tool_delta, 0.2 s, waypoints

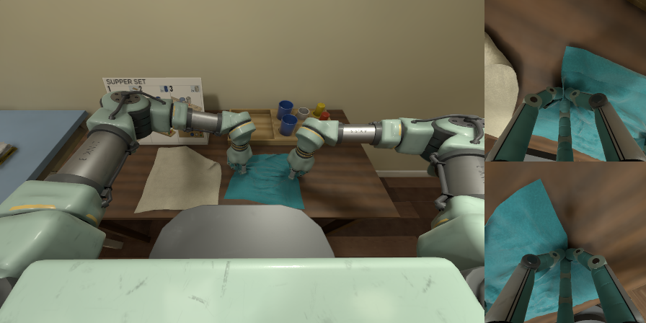R 212 580 334, 3 100 0, 39 -1 -92, 2, tips 0 -9 147, 8 4 147, -8 5 147. L -13 580 363, -3 100 1, 61 1 79, 2, tips 0 7 147, 8 -5 147, -9 -6 146. Base. Head 0 55. Camera 595, 0 82 57, 100 0 0

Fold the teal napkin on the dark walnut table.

R500501501500500500506t500516491i477487484m519489486 L499499501500500500506t500484491i479513485m518511487 B500500500
